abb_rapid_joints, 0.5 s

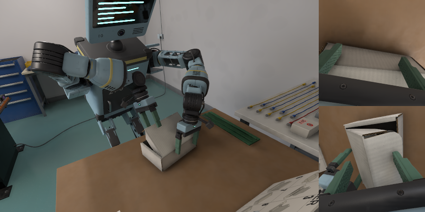R joints 147 19 -119 121 -104 63 10, 472 -55 157, 44 3 -90, -90 -8 -44, 76. L joints 123 11 -114 68 111 -61 56, 599 26 64, 2 -20 -98, 9 -98 20, 108. Torso joints 391. Base. Camera 1008 -389 575, -72 51 -46, 61 79 -9
T_ROB_R: MoveAbsJ [146.7,19.1,-118.9,121.0,-103.5,62.9,9.8], vmax, fine, tool0;
T_ROB_R: g_MoveTo 76.0;
T_ROB_L: MoveAbsJ [123.5,10.7,-113.9,68.1,110.6,-61.3,56.4], vmax, fine, tool0;
T_ROB_L: g_MoveTo 107.9;
Set_torso [390.8];
Set_base [0.0,0.0,0.0];

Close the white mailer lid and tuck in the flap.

T_ROB_R: MoveAbsJ [144.5,18.5,-120.0,118.5,-105.7,61.9,9.2], vmax, fine, tool0;
T_ROB_R: g_MoveTo 75.8;
T_ROB_L: MoveAbsJ [123.5,10.8,-113.8,68.4,110.6,-61.3,56.7], vmax, fine, tool0;
T_ROB_L: g_MoveTo 107.8;
